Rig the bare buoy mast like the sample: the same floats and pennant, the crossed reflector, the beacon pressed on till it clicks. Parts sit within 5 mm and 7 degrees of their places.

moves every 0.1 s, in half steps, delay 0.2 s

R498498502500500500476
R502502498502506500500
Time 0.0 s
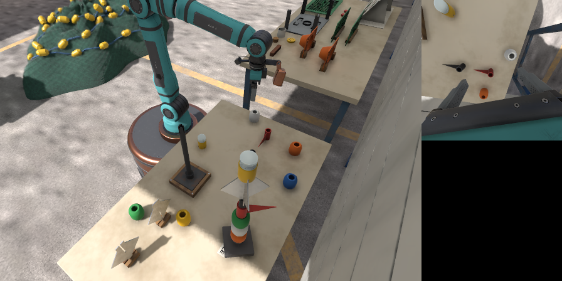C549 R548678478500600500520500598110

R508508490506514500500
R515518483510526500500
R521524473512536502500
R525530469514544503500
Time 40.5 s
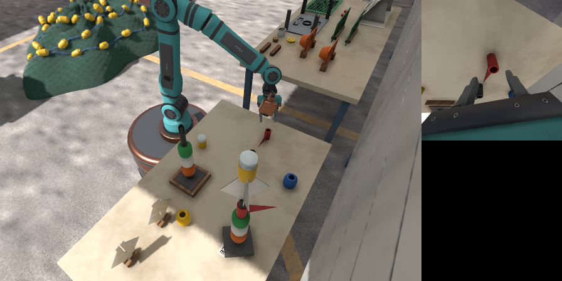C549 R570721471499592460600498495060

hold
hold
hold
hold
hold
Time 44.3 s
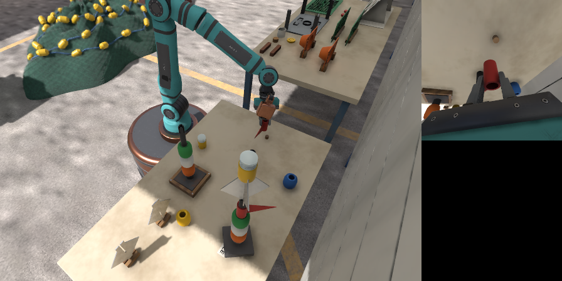C549 R561711458500592460600499498031

R402398438500502500500
R400400438
R398402438
R396404436
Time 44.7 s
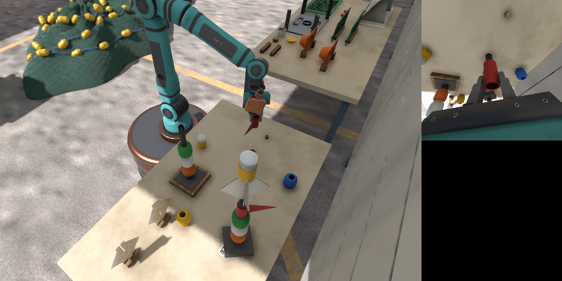C549 R547696449500592461600499498031

R396404436
R396404436498502500500
R394406436
R394406436
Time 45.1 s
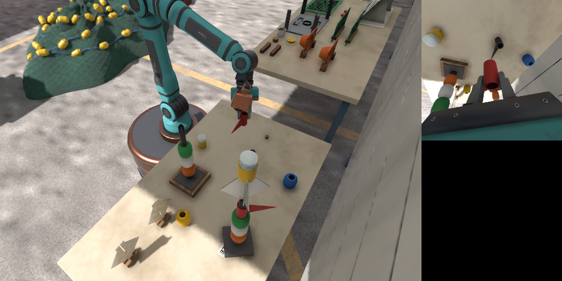C549 R531681439500592461600499498031

R392408436
R392406438
R392408438498502502500
R392408438
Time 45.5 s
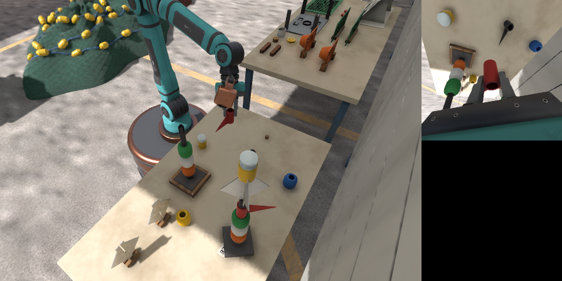C549 R515667429501592461600498497031

R390410436
R388412436
R386416434498502502500
R386422434
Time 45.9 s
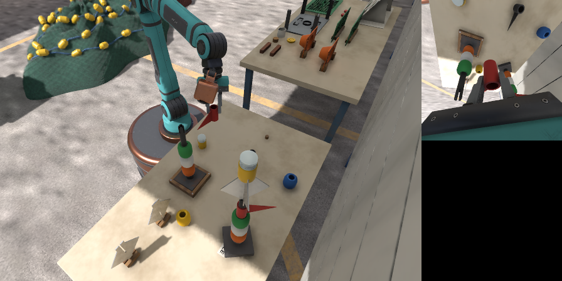C549 R499654419500592460600498496031

R384434434
R386450436498500502500
R404480446
R429508463
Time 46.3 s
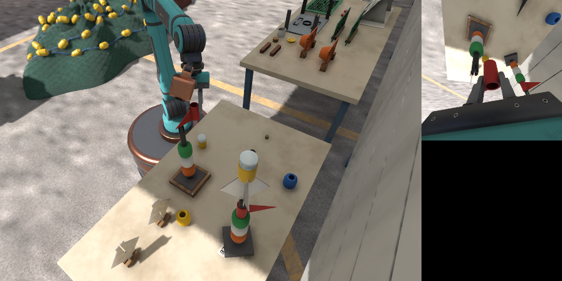C549 R482643409499592460600499496031

R459516478500500502500
R478514491500500502500
hold
hold
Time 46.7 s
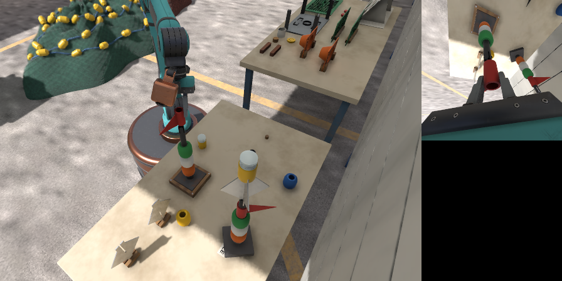C549 R472643403499591460600499496031

R498498502
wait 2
R498508504
R498520504
R498530504
R498534504
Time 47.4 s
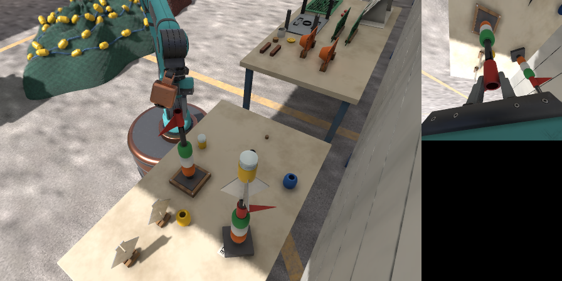C549 R471644403498592460600500496031

R498542502
R498552502
R498568502
R498580502
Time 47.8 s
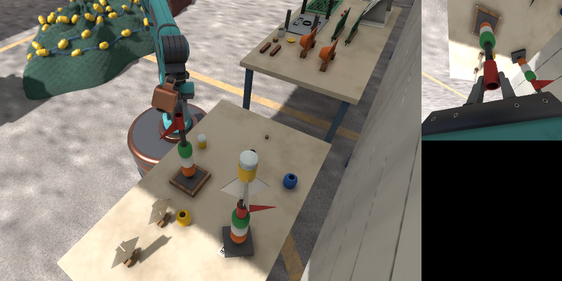C549 R471649403498592460600500496031

R498588502
R498586502
R498572502
R498556502
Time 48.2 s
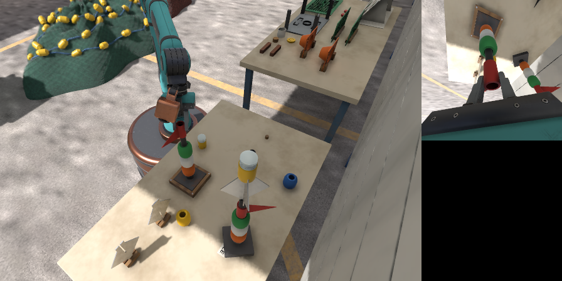C549 R471660403498592460600500496031

R498534502
hold
R498506502
hold
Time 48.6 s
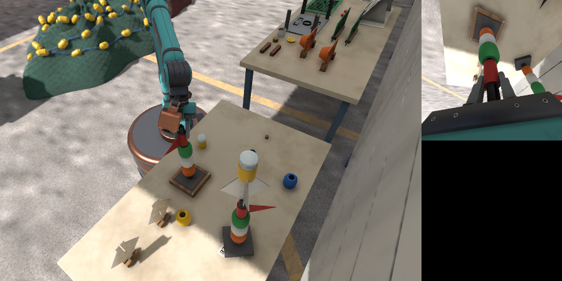C549 R471671403498592460600500496031

hold
hold
R500498502500500500529
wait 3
R498496502
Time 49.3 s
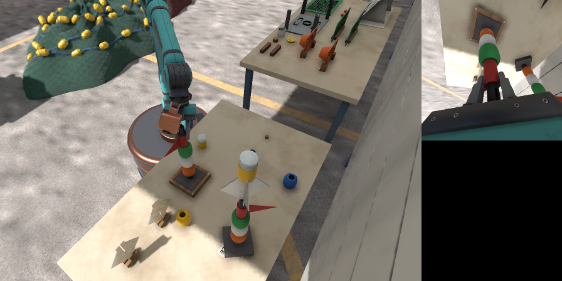C549 R471672403498592460600500496031

hold
hold
hold
hold
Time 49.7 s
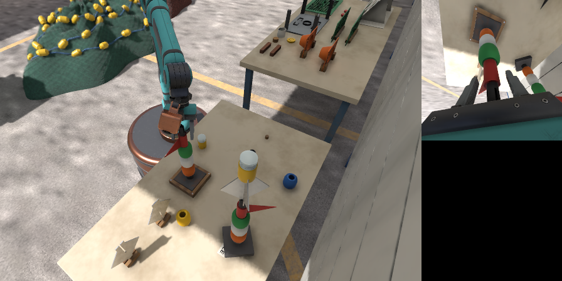C549 R471671403498592460600500496060

hold
R500476512
R499452522
R499428534
R499416536500502498500
R499406516498510496500
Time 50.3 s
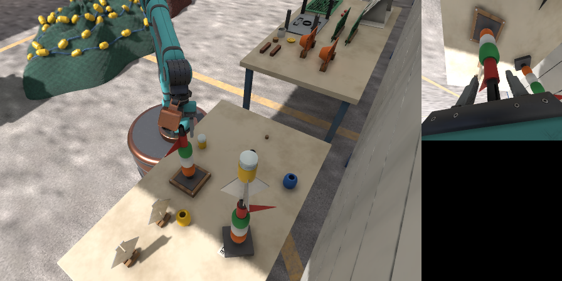C549 R471668405498592460600500496060

R496406488498518494500
R484434445496524494500
R469472409496526496480
R452512386498526498500
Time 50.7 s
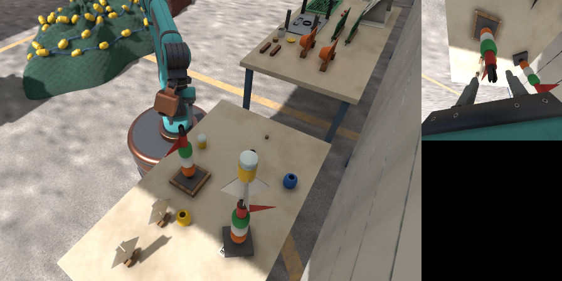C549 R471654406498591459600498491060

R443538378498526500500
R437554380498524502500
R434564385498522502500
R432568387498520504500
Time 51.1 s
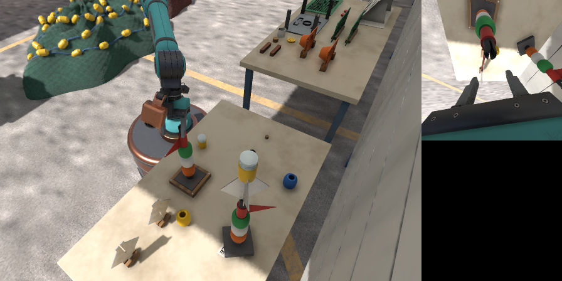C549 R464655390494591459597496477059

R430572391498520504500
R430574391498520504500
R430576393498520504500
R430576395498520502500
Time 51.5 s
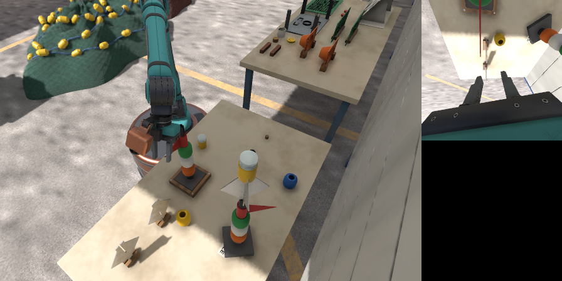C549 R454666372488591460594498467040

R430578395498520502500
R430580397498518502500
R432580397498518504500
R432584399498518504500
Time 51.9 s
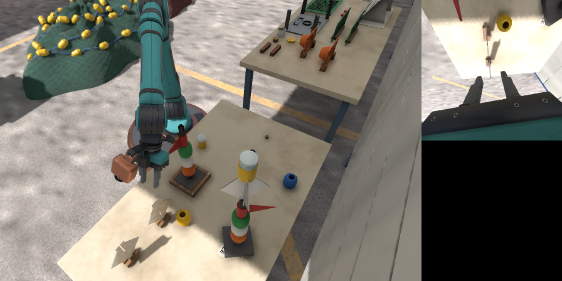C549 R444678356483590461590499457040

R434586401498518504500
R437590410498518502500
R443590418498516502500
R454582436498514502500
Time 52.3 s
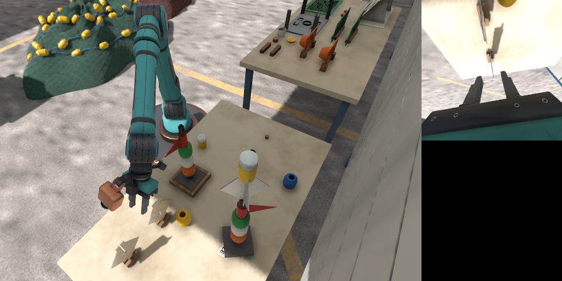C549 R434691340478590462586500449040

R466568455498512502500
R481544475
hold
hold
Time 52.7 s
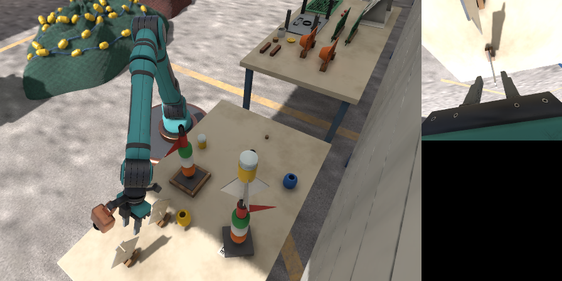C549 R427704330474590464582500442040

hold
hold
hold
hold
R492520494
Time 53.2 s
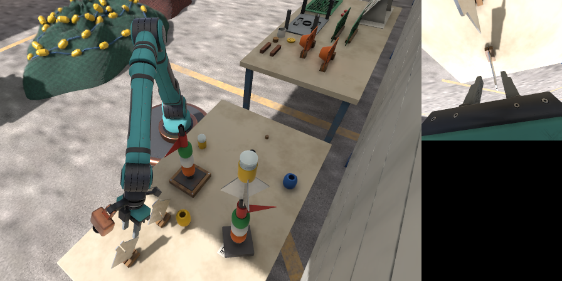C549 R426706329473589464581500441040

R487544483
R483562477
R481566477
R483558479
R483548483
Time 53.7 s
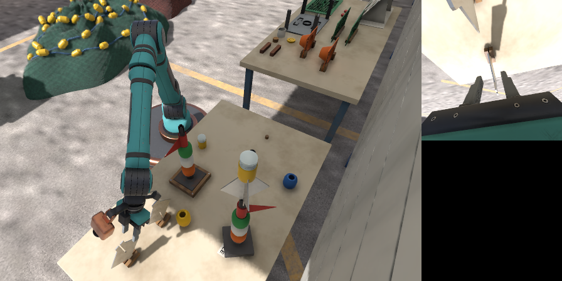C549 R425711327474589464581500441040

R488532488
hold
hold
hold
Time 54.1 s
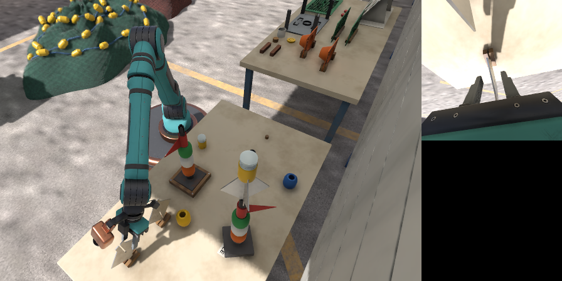C549 R422719324474589464581500441040

R500496502500500500460
hold
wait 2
R498498502
hold
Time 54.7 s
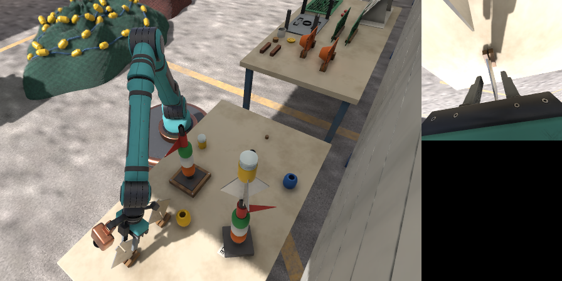C549 R422720324473589464581500441040

hold
hold
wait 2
R500472502
R500446504
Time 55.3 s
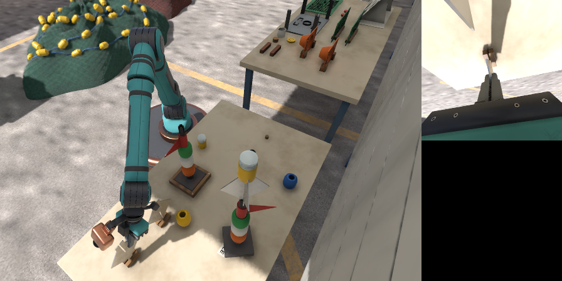C549 R422720324473589464581500441002

R506414512
R511394522
R522382541
R534376557
